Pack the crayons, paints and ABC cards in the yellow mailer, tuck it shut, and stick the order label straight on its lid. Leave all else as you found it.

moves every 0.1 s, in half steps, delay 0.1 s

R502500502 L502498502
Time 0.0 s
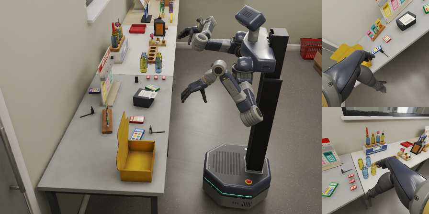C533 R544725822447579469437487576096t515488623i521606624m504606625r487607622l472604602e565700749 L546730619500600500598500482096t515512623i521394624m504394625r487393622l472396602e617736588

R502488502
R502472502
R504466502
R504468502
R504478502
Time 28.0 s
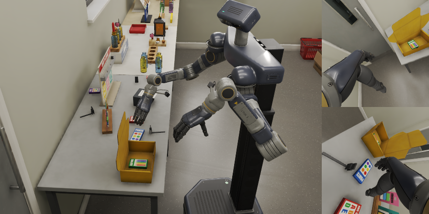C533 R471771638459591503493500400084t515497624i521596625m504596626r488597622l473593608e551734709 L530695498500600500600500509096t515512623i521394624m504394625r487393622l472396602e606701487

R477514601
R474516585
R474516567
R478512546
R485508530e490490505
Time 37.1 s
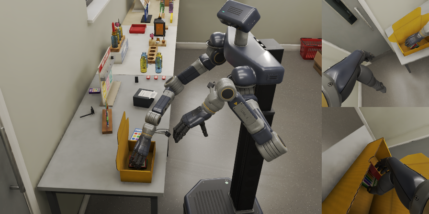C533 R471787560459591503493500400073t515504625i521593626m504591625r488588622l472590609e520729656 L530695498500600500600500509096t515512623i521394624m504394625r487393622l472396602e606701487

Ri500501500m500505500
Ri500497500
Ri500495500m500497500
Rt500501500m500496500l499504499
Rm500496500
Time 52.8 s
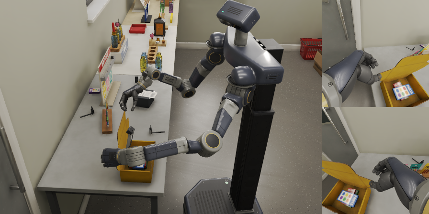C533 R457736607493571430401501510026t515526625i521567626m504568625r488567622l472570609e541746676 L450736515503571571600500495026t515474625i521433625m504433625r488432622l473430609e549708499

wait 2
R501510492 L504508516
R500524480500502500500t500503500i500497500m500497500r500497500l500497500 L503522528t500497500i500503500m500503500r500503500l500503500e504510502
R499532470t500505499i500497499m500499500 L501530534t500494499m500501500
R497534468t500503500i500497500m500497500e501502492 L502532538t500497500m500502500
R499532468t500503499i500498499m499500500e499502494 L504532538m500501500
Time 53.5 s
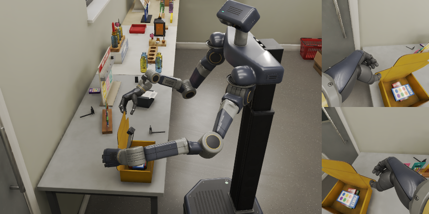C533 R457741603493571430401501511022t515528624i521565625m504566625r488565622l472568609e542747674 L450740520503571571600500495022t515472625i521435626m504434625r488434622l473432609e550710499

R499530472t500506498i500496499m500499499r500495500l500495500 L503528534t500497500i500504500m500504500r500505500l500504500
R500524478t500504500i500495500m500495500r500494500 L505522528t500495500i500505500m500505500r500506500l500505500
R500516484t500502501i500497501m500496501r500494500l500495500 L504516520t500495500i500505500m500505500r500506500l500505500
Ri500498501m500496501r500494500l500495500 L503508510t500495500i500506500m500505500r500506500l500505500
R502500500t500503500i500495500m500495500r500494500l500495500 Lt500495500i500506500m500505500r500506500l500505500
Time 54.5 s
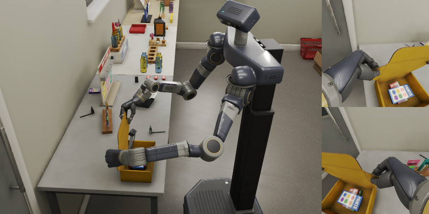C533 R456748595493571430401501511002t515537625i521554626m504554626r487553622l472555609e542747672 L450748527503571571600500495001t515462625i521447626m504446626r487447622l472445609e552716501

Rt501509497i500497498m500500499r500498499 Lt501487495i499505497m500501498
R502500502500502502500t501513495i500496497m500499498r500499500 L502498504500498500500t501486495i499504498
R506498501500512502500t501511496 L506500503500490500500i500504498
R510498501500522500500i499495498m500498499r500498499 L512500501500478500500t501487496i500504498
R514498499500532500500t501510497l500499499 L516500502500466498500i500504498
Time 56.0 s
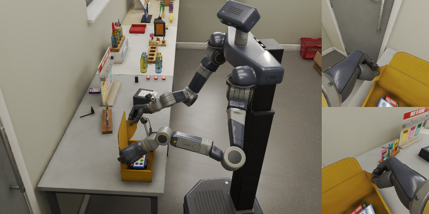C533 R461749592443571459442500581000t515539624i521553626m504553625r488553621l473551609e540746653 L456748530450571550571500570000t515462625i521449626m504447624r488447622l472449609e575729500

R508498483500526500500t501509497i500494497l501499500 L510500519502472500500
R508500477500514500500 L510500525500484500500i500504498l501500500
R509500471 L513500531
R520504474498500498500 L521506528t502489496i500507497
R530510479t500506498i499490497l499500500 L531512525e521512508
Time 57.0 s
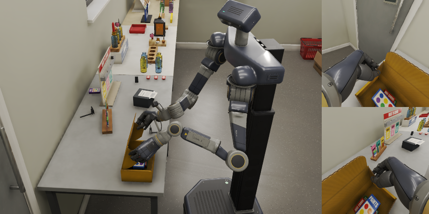C533 R473753585434570473462500592001t517541624i521560627m504553625r488551621l472550609e542745643 L470752533438569537552501585000t517462624i522445627m504447624r488450621l473450609e588744515

R536548495 L533552507e544510518
R530552495 L527554507
R526552496 L525554508
R520546496 L519550508
R514534497 L513538509
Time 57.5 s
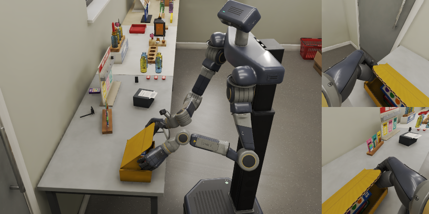C533 R481764585434570473462500592001t516540624i521559627m504552624r488552621l472550609e547749645 L477763533439570537553501585001t516463624i522446627m504447624r488450621l473450609e598747520

R502508498 L503510510
R492482499t498506498 L491486509
R486470499 L485472509
R484468500e478488496 L485470509e468490479
R484470500 L485474507
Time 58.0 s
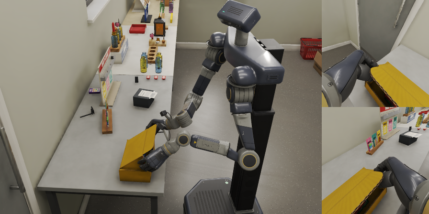C533 R481764585435570473461500592000t516540624i521558627m504552624r488552621l472550609e547749645 L477763533439570537553501585001t516463624i521446627m504447624r488450621l473450609e597747520

R486474499t498505498i500490497 L487478507t500491497i500503499
R494484499t499502499i500497499 L495488507t499497499i500502499
Rt500499500i500501500m500501500r500501500l500501500 Lt499501500i500499500m500499500r500499500l500499500
R502498500t500497500i500502500m500502500r500503500l500503500 L502502504t499503500i500498500m500497500r500497500l500498500
Rt500496500i500502499m500503500r500504500l500504500 Lt499504500i500494501m500496500r500496500l500496500
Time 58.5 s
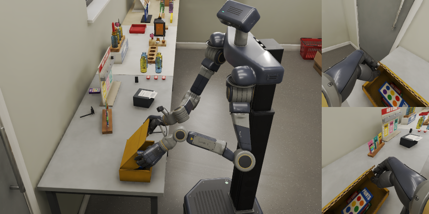C533 R478759586435571472461500592003t517539624i520561628m504553624r488552621l472550609e544747644 L474758533440570538553500585002t517463624i521445627m504447624r488449621l473449609e592746517

Rt500495500i500503499m500504500r500505500l500505500 Lt500504500i500493501m500495500r500495500l500495500
Rt499488500i500510498m500510500r500512501l500515500 Lt499511500i500484499m500488501r500489500l499485500
Rt499489501i500511498m500513500r500513501 Lt499510500i500482496m500488501r500485500l499486501
Ri500507498m500516500 Lt499507500i500487496m500490501
Rt499496500i501500500m500508501r500506500l500508500 Li500496498r500493500l500492500
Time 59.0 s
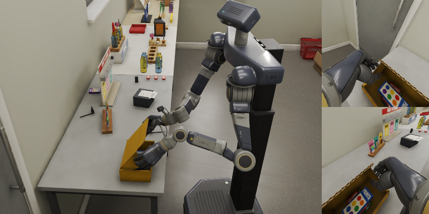C533 R478759585435571472460500592023t516529624i521570626m504563624r488564621l472564609e544747644 L474758534440570538554500584024t516473624i521433627m504435624r488438621l472436609e592746517

Rm500502501 Li500502501
Ri500497501m500498501 Li500504501
Ri500498500 L502498502
Rm500499500
R502498504 L502498500
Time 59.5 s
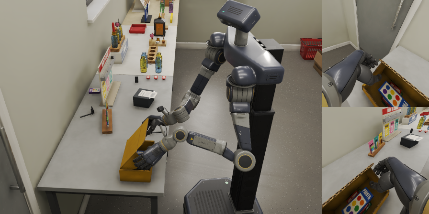C533 R478759585435571472460500592030t515525624i521570626m504570625r488570621l472571609e544747644 L474758533440571538554500584030t515476624i521430625m504431625r488431621l472428609e592746517

R504498504 L506496499
R509496505 L510494499
R516488504 L516490498
R525484506 L524484496
R533482509 L531480491
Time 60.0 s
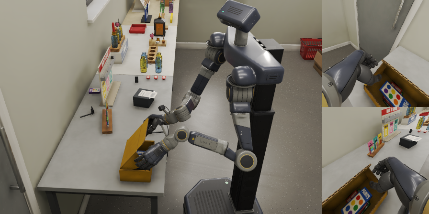C533 R480757586435571472460500592030t515525624i521569625m504570625r488570621l472571609e545747645 L476757532440570538554500584030t515476624i521431625m504431625r488431621l472428609e594745516

R537480513 L535480487
R540480514 L536480482
R538480516 L536480480e533482483
R532486515e520510504 L529484485
R523490512e522508500 L521490490
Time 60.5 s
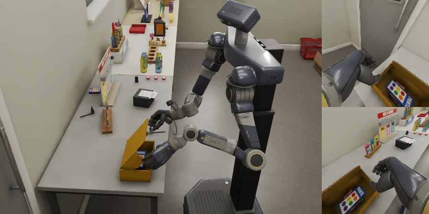C533 R490752589436571472460500592030t515525624i521569625m504570625r488570621l472571609e548749646 L485752527440570538554500584030t515476624i521431625m504431625r488431621l472428609e603743514

R513494509 L512494495
hold
hold
hold
hold
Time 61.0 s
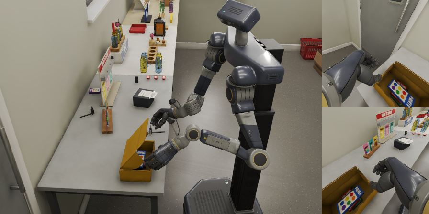C533 R492751590436571472460500592030t515525624i521569625m504570625r488570621l472571609e551751647 L487751526440571538554500584030t515476624i521431625m504431625r488431621l472428609e605741513

hold
hold
R502498500
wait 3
R484502518502490498500t500504500i500495500m500495500r500495500l500495500 L509486489494504501500t500497500i500501500l501501500
R463506534503476494500 L519472472486510503500t500492499i500503500m500501500
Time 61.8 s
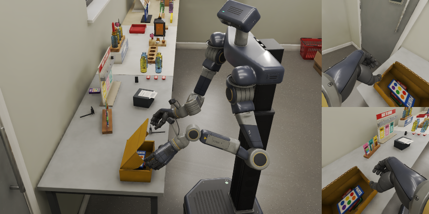C533 R491751591437572471457500591028t515525624i521568626m504569625r488569621l472571609e551751648 L488750525441571538555502584029t515475624i521431625m504431625r488431621l472428609e606740512

R438512544503462490500i500495500m500495500r500495500l500495500 L530458461476518506500t500498500i500501500m501500500
R420514544503452488500t501500500i500499500m500499500 L537450462469526509500t500502500m500501500e560410438
R414510528505450487500t500504499i500497499m500499499 L537456486465528509500e555372420
R414508508505452487500t500502500i500499500m500499500 L531470513465528507500e535364428
R410510486503450488500i500498500 L526482540465530507500e516394454
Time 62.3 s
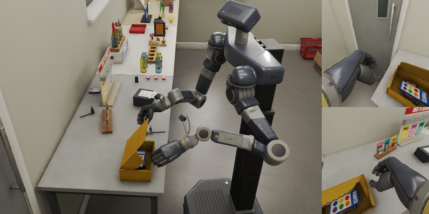C533 R473755598460579454427503569019t515530624i521563625m504564625r488564621l472566609e554754658 L496740518443576530569525568027t515474624i521432625m504432625r488431621l473429609e618721499

R404514463505444487500t500504499i500497499m500498500 L523494574461534510500e504452482
R410518442505442485500t500500501i500501500m500499500 L520500601459536512500e494506499
R427522431504440484500 L513504611459534512500e465516489
R445526427505442485500t500498501 L505502612457534510500e431506472
R461528429505448487500 L496492607455536512500e409506473
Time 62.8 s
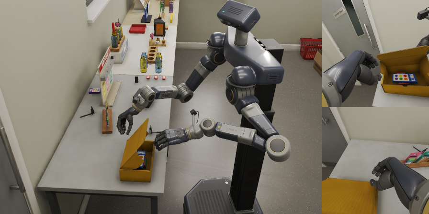C533 R451761584499584446403514522017t515531625i521563625m504563625r488564621l472566609e534743658 L500740541443580518581551528028t515475624i521432625m504432625r488431621l473429609e616709493

R478526436503458490500 L482480590457534512500
R489526447501470492500 L466464566463532510500e391482476
R496528456502482496500 L456460542469526507500t500499500r500503500l500503500
R500528462500490498500 L456468524474520506500t500495499i500503499m500501500
R503526468 L459482516482514506500t500499500i499500500m500499500
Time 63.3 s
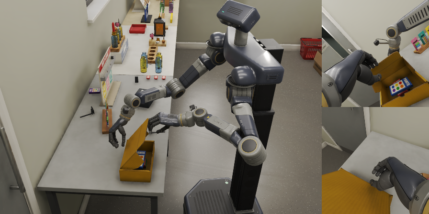C533 R447769569522585452403521493018t515530625i521563625m504563625r488564621l472566609e522730648 L492733559440579506578561484027t515474624i521432625m504432625r488432621l473431609e589706486

R506522475 L467500511490508505500t500496499i500502500m500501500
R506518483 L474514506496504502500t501493499i500503500m500502500
L480520504t501490498i500505499
L486516503t500502501i500499500m500499500
R502498502 L494508503t499501500i500501500m500501500
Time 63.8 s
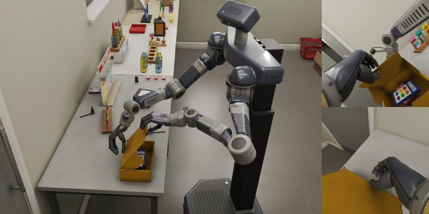C533 R447774564523584451403521492017t515531624i521563625m504563625r488564621l472566609e522728643 L483735561438578505575561475015t516465623i521436625m504434625r488434621l473432609e578705486

Lt499506502i500498501
hold
hold
Lt500495500i500505500m500504500r499504500l500505500
hold
Rt500499500 Lt500494500i500506500m500504501r500504500l500505500
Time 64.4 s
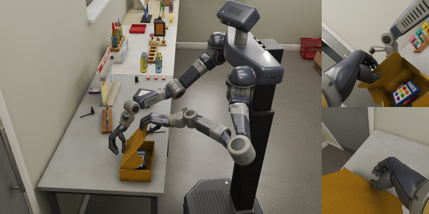C533 R447774564522584451403521492017t515531624i521563625m504563625r488564621l472566609e522728643 L483735561438578505575561475017t515469625i521437626m504436625r487435621l473435609e578705486

Lt500495500i500505500m500504500r500504500l500505500
Lt500496500i500505500m500505500r500504500l500505500
Lt500495500i500506500m500506500r500504500l500505500
Lt500495500i500506500m500505500r500504500l500505500
Lt500495500i500502500m500505500r500504500l500505500
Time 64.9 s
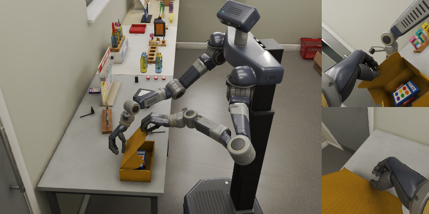C533 R447774564522584451403521492018t515531624i521563625m504563625r488564621l472566609e522728643 L483735561438578505575561475002t515461625i521445626m504444625r487442621l472443609e578705486

Lt500498499i500502499r500505500l500505500
Lt501491497i500507497m500501499r500508500l500505500
Lt501484494i499511496m500502498
Lt502479491i499514495m501503497
hold
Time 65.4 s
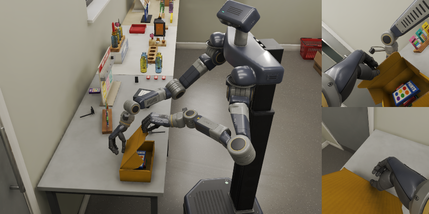C533 R447774564523584451403521492018t515531624i521563625m504563625r488564621l472566609e522728643 L483735561438578505575561475000t516459624i521445626m504447624r487450622l472449609e578705486

Lm500504499r501503499
Lt501481492i498514494m500504499
hold
R504498502 L500496504501500508500
R506498501500500502500 L496492502500500522500e532556517
R508498501 L494492501501498532500e554590535
R504498502500498498500 L494494503504498538500e574616559
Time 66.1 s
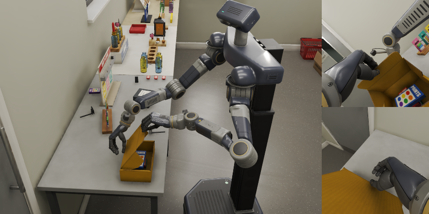C533 R448774564522585451402521492018t515531624i521563625m504563625r488564621l472566609e522729644 L481734561427569505566571476000t515459624i520445626m504447625r487450622l472450609e585716490

R502500502500498496500 L496496502504500540500r501504498
R502500502500500496500 L500498502501500534500
L504502502500500524500e561576589
L504502502500500520500e538546563
L504504502500500518500e519520532
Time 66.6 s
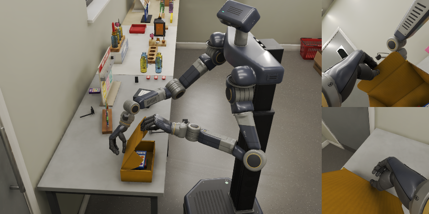C533 R448774564524584452403523491018t515531624i521563625m504563625r488564621l472566609e521727643 L480733561412548506545586478000t515459624i520445626m504447625r488449623l472450609e602739509

L506506501500500518500
L506504503502500520500
L504502504502500522500t501482493r501506497
L508510501501500530500e470486477
L516518500502500542500e462496486
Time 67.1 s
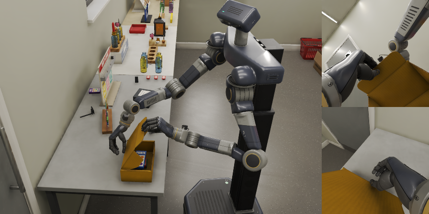C533 R448774564524584452403523491017t515531624i521563625m504563625r488564621l472566609e521727643 L482735561404527506526594479000t516458624i519444626m504446625r487448623l472450609e600737507

L520526502503500550500e454510502
L518530502503500554500e450526523
R502500502 L516530502504502542500e458528528
L514528503502500522500e478520520
R506494503t499498501 L510528503e489512515
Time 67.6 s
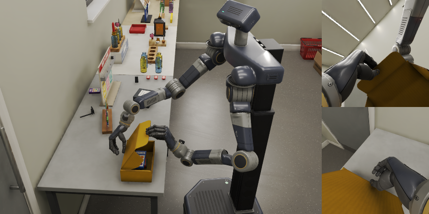C533 R448774564524584452403523491017t515531624i521563625m504563625r488564621l472566609e521727643 L486741561401491508490598482000t515458624i519444626m504446625r487448623l472450609e592740509

R512484503 L506528503t501483493i501516494m500505497r501507496e493510513
R514480501500500502500 L500530502500500500500e491510513
R514482501 L496532500
R514482501t499494501 L492532501
R514482501500500500500t499493501 L488532501t499483493i497514494m500504498r501504498l500501500
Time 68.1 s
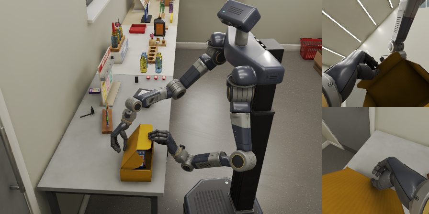C533 R451769564523584452403522492014t515534624i521563625m504563625r488564621l472566609e522729645 L487749561401489508488598482000t516458624i523445626m504447624r488451621l472450609e589743513

R516482500t499492501 L484530500500498496500
R518482500t499491501 L482528500
R516488500500500500500t499490502 L486520499500498496500i499514495m501502500r500502499
R510496499t499489502
Rt499488502
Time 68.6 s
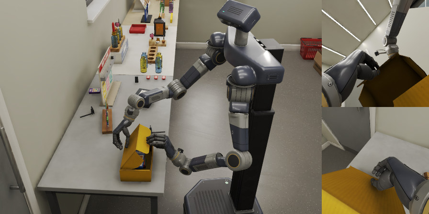C533 R453765564522585452403521492013t515535623i521563625m504563625r488564621l472566609e523730646 L485754561401489508488598482000t516460625i522445626m504446625r488451620l472451609e586745515

Rt499487502
Rt499486503 Li498513495m500504498r500501499
R504502500500496500500t500486503 L492506501499496494500t499491497i499506498m500502499r500501500
R502502498500492500500t500485503 L490512503501490492500t500501500i501500500m500499500r500499500
R502502496498492500500t500485503 L490514503503490492500t500501500i501498500m500498500r500498500l500498500
Rt500485502 L490512501503494492500m501500500r500499500
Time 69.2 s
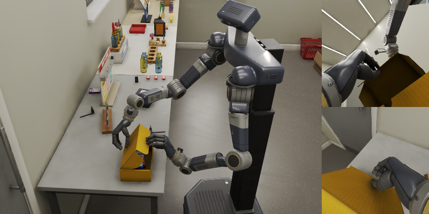C533 R453765564524585453403521489016t515532624i521563625m504563625r488564621l472566609e523730646 L485755561400491504491598483004t516463625i522444627m504445625r487451621l472451609e587746517

Rt500486502 L492510499503498492500t500498499m500499500r500499500
L494510499503498494500m500501500l500499500e503506508
R510502499500500502500t501487502 L496512500505498487500t499506498i500491499m500492499r500489500l499488500e510502503
R512502499501500506500 L500512498506498477500t499508498i499489499m500492499r500490501l500485500e519494492
R512502499501500506500 L502512500507498471500i499491498m500491499r500488501l500489500e525490486
